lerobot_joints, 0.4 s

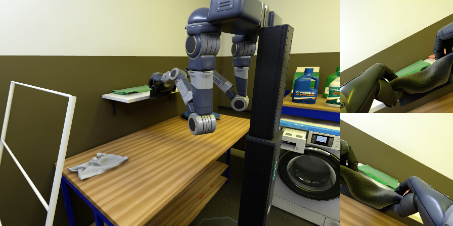R joints 44 6 -57 125 -3 -57 19, 504 -113 1207, 54 21 -81, 83 -3 55, 15, tips 15 30 125, 21 60 126, 4 61 126, -13 55 122, -28 56 109. L joints -19 1 -10 120 -29 -47 36, 504 43 1207, 65 -21 -73, -76 -5 -65, 14, tips 16 -30 124, 21 -59 126, 3 -59 125, -13 -53 122, -28 -54 110. Torso joints 789. Base. Camera -287 820 1354, 63 -72 -28, -76 -65 -3
{"right_j1.pos": 43.9, "right_j2.pos": 5.8, "right_j3.pos": -57.3, "right_j4.pos": 125.1, "right_j5.pos": -2.7, "right_j6.pos": -56.9, "right_j7.pos": 19.0, "right_grip.pos": 16, "right_thumb_x.pos": 15.5, "right_thumb_y.pos": 30.4, "right_thumb_z.pos": 124.6, "right_index_x.pos": 21.1, "right_index_y.pos": 60.1, "right_index_z.pos": 126.0, "right_middle_x.pos": 3.5, "right_middle_y.pos": 61.3, "right_middle_z.pos": 125.6, "right_ring_x.pos": -12.7, "right_ring_y.pos": 54.8, "right_ring_z.pos": 121.8, "right_little_x.pos": -27.9, "right_little_y.pos": 56.0, "right_little_z.pos": 109.3, "left_j1.pos": -19.5, "left_j2.pos": 1.5, "left_j3.pos": -9.8, "left_j4.pos": 119.9, "left_j5.pos": -28.9, "left_j6.pos": -47.0, "left_j7.pos": 36.2, "left_grip.pos": 14, "left_thumb_x.pos": 15.9, "left_thumb_y.pos": -30.4, "left_thumb_z.pos": 124.4, "left_index_x.pos": 21.3, "left_index_y.pos": -59.2, "left_index_z.pos": 126.0, "left_middle_x.pos": 3.4, "left_middle_y.pos": -58.8, "left_middle_z.pos": 125.3, "left_ring_x.pos": -12.9, "left_ring_y.pos": -53.2, "left_ring_z.pos": 122.1, "left_little_x.pos": -27.8, "left_little_y.pos": -54.0, "left_little_z.pos": 109.6, "t1.pos": 789.3, "forward.pos": 0.0, "left.pos": 0.0, "turn_left.pos": 0.0}

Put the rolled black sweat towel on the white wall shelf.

{"right_j1.pos": 43.4, "right_j2.pos": 7.7, "right_j3.pos": -56.8, "right_j4.pos": 122.9, "right_j5.pos": -2.1, "right_j6.pos": -55.5, "right_j7.pos": 20.2, "right_grip.pos": 0, "right_thumb_x.pos": 15.3, "right_thumb_y.pos": 34.4, "right_thumb_z.pos": 123.7, "right_index_x.pos": 20.9, "right_index_y.pos": 57.4, "right_index_z.pos": 124.8, "right_middle_x.pos": 3.6, "right_middle_y.pos": 60.3, "right_middle_z.pos": 125.3, "right_ring_x.pos": -12.6, "right_ring_y.pos": 54.7, "right_ring_z.pos": 121.6, "right_little_x.pos": -27.8, "right_little_y.pos": 55.9, "right_little_z.pos": 109.4, "left_j1.pos": -18.5, "left_j2.pos": 2.6, "left_j3.pos": -8.9, "left_j4.pos": 118.0, "left_j5.pos": -27.2, "left_j6.pos": -45.2, "left_j7.pos": 35.0, "left_grip.pos": 0, "left_thumb_x.pos": 14.7, "left_thumb_y.pos": -32.7, "left_thumb_z.pos": 124.3, "left_index_x.pos": 21.2, "left_index_y.pos": -57.0, "left_index_z.pos": 125.4, "left_middle_x.pos": 3.7, "left_middle_y.pos": -58.1, "left_middle_z.pos": 125.1, "left_ring_x.pos": -12.7, "left_ring_y.pos": -52.9, "left_ring_z.pos": 121.7, "left_little_x.pos": -27.8, "left_little_y.pos": -54.0, "left_little_z.pos": 109.6, "t1.pos": 789.3, "forward.pos": 0.0, "left.pos": -0.1, "turn_left.pos": 0.0}
